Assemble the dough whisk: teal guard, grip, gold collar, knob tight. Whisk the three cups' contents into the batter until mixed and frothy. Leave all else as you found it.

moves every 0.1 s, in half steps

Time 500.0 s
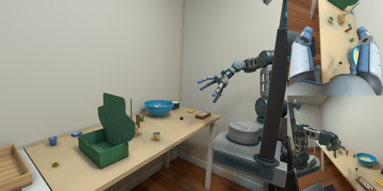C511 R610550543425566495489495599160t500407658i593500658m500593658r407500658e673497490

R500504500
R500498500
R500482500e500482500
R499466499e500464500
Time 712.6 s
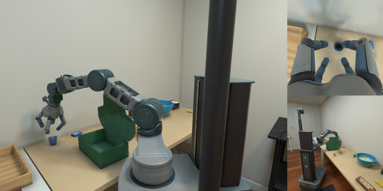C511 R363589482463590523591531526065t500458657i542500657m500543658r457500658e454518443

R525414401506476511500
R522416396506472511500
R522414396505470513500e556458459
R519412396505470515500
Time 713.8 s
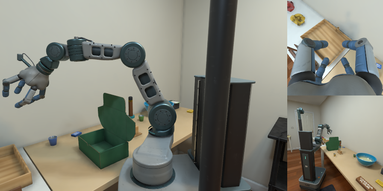C511 R371532419427568499547551572065t500458657i542500657m500543658r457500658e492492422

R512432413498484511500
R511450432499488507500
R508466453500492506500
R506484478
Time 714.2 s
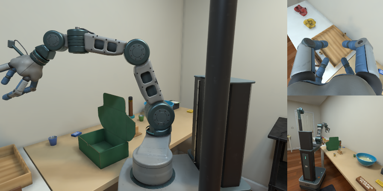C511 R372522405424564493539554575065t500458657i542500657m500543658r457500658e495490420

hold
hold
hold
hold
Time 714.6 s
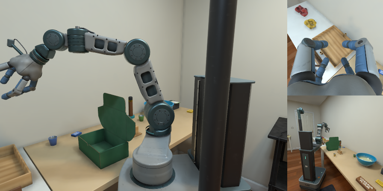C511 R372522405424564493539554575065t500458657i542500657m500543658r457500658e496490420

hold
hold
R503502503
hold
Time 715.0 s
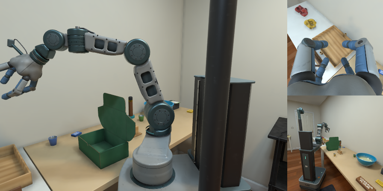C511 R372522405424564493539554575065t500458657i542500657m500543658r457500658e496490420

hold
B498500501
B493500504
B485500508
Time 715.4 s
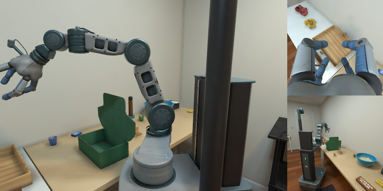C511 R373522405424565493538554575065t500458657i542500657m500543658r457500658e497490420

B477500513
B469499517
B463499521
B456499523
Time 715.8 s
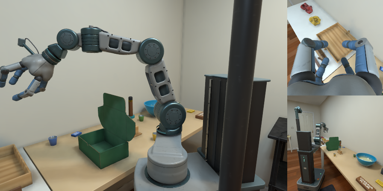C511 R388522399424564489534554577065t500458657i542500657m500543658r457500658e510489421

B450499525
B445498529
R507500501 B440498531
R503502500 B436498532
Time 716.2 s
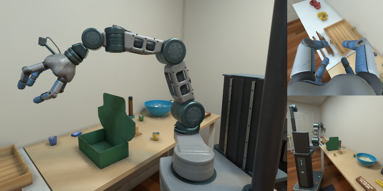C511 R412522390426564482527554580065t500458657i542500657m500543658r457500658e531489423

B433498532
B430498532
B429497534
B429497536
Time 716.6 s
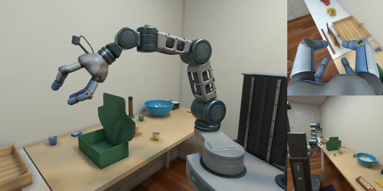C511 R442522383428564474518554582065t500458657i542500657m500543658r457500658e556489429

B430497534
B432498532
B434498532
B436497535
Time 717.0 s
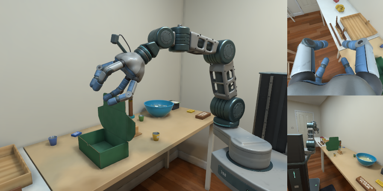C511 R473521379431564467510554584065t500458657i542500657m500543658r457500658e580490437

B441498531
B447498523
B453499520
B459499519
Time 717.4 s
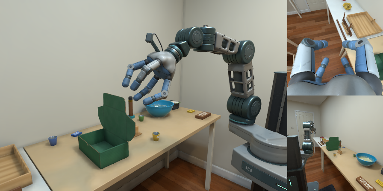C511 R496521380433564462504554584065t500458657i542500657m500543658r457500658e596491445

R479512514 B466499516
B472499514
B479499511
B487499506
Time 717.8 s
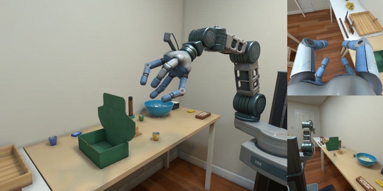C511 R510520381435563459499554584065t500458657i542500657m500543658r457500658e603491449

hold
B502499496
B506499489
B510499482
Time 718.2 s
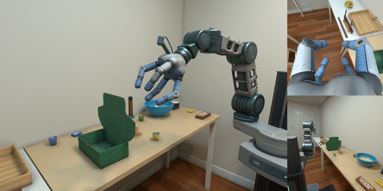C511 R504522384434564461502554584065t500458657i542500657m500543658r457500658e602492449

B513499475
R493502502 B516499468
B519499462
B523499456
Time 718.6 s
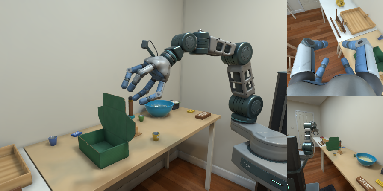C511 R490524395431565469512553584065t500458657i542500657m500543658r457500658e599492451

B525499450
B527498442
R489506503 B530498436
B534497432
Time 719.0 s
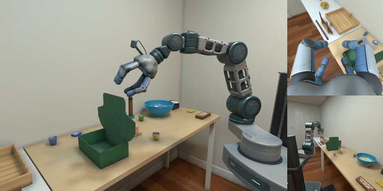C511 R478522420426564482527554580065t500458657i542500657m500543658r457500658e596491454

B535497430
R496504504 B536497427
B537497425
B538496422
